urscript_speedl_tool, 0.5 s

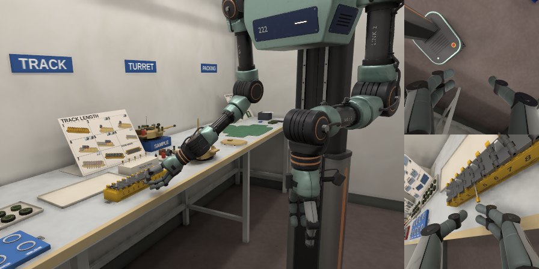R -208 389 1033, -80 60 0, 49 65 59, 14, tips 0 -16 145, 12 15 146, -12 14 146. L 218 338 585, 4 100 2, -6 2 -100, 62, tips 0 40 146, 12 -39 147, -12 -39 147. Base. Camera 441, 0 20 98, 100 3 0

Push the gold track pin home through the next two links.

speedl(in_tool([0.028, -0.005, 0.020, 0.00, 0.00, 0.00]), a=5) # right
rq_move(227) # right
set_thumb([0.000, 0.000, 0.000]) # right
set_index([0.000, 0.000, 0.000]) # right
set_middle([0.000, 0.000, 0.000]) # right
speedl(in_tool([0.000, 0.000, 0.000, 0.00, 0.00, 0.00]), a=5) # left
rq_move(131) # left
set_thumb([0.000, 0.000, 0.000]) # left
set_index([0.000, 0.000, 0.000]) # left
set_middle([0.000, 0.000, 0.000]) # left
set_base([0.000, 0.000, 0.000])
